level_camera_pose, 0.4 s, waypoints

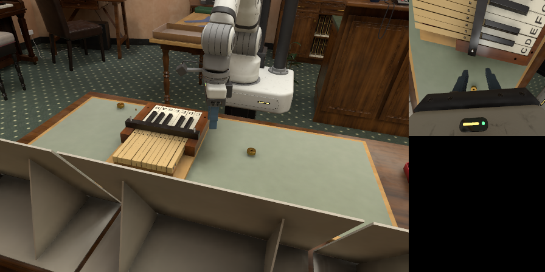R 41 413 708, 0 100 1, -7 -1 100, 40. Base. Camera 529, 2 55 83, 100 -4 0
R510603427500600501493499600040 B500500500

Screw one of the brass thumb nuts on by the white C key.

R535606425500600501471499596040
